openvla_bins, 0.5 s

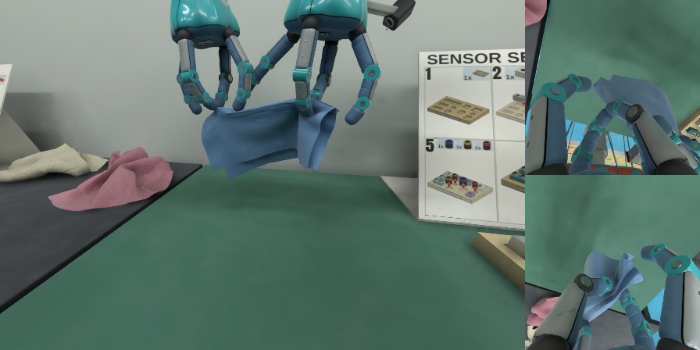R 58 -83 248, -9 91 41, -54 30 -79, 0, tips 0 -1 120, 50 0 123, 0 11 121, -98 0 107. L -64 -101 286, 9 93 35, 48 -35 80, 0, tips 0 -2 121, 40 0 123, 0 -9 118, -35 0 123. Base. Head 0 22. Camera 978, 0 -92 -38

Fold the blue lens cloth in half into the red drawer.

128 128 128 128 128 128 0 128 128 128 128 128 128 128 128 128 128 128 128 128 128 128 129 128 128 0 128 128 128 128 128 128 128 128 128 128 128 128 107 128 127 128 128
